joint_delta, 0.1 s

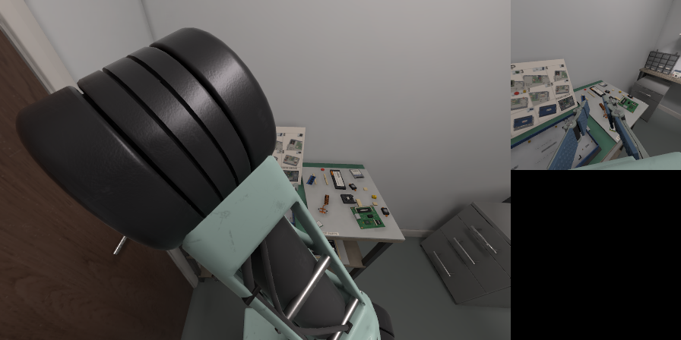R joints -76 29 -32 139 -77 58 -41, 431 44 280, 67 -66 -33, -58 -75 33, 33. Torso joints 412. Base. Head 2 43. Camera 3 138 753, 73 3 -68, 3 -100 0

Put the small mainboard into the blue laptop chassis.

R561518458502355401555499 B500500500 E501500
